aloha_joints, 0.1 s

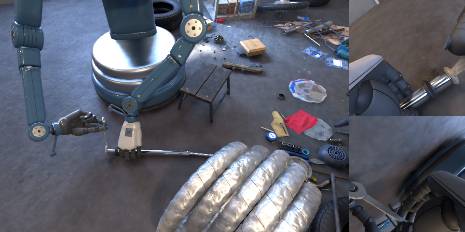R joints 15 27 -30 50 96 -96 120, 488 -203 148, 14 98 -10, -88 8 -48, 6, tips 21 51 177, 33 78 178, 9 78 178, -14 61 79, -31 59 72. L joints 37 7 -102 60 -4 -41 98, 577 -101 21, -2 -8 -100, -97 22 0, 20, tips 21 -45 177, 30 -86 178, 6 -85 177, -18 -85 172, -39 -83 155. Torso joints 23. Camera 1190 78 1002, -64 8 -77, 15 99 -3
[0.651, 0.129, -1.786, 1.039, -0.074, -0.711, 1.706, 0.14, 0.021, -0.045, 0.177, 0.030, -0.086, 0.178, 0.006, -0.085, 0.177, -0.018, -0.085, 0.172, -0.039, -0.083, 0.155, 0.254, 0.467, -0.518, 0.873, 1.684, -1.668, 2.095, 0.04, 0.021, 0.051, 0.177, 0.033, 0.078, 0.178, 0.009, 0.078, 0.178, -0.014, 0.061, 0.079, -0.031, 0.059, 0.072, 0.023]

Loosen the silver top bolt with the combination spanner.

[0.646, 0.128, -1.784, 1.033, -0.077, -0.706, 1.714, 0.04, 0.024, -0.075, 0.167, 0.029, -0.071, 0.173, 0.006, -0.078, 0.175, -0.017, -0.082, 0.171, -0.039, -0.082, 0.155, 0.262, 0.463, -0.519, 0.857, 1.685, -1.675, 2.105, 0.00, 0.028, 0.079, 0.167, 0.030, 0.062, 0.172, 0.008, 0.069, 0.174, -0.014, 0.061, 0.079, -0.030, 0.059, 0.072, 0.022]
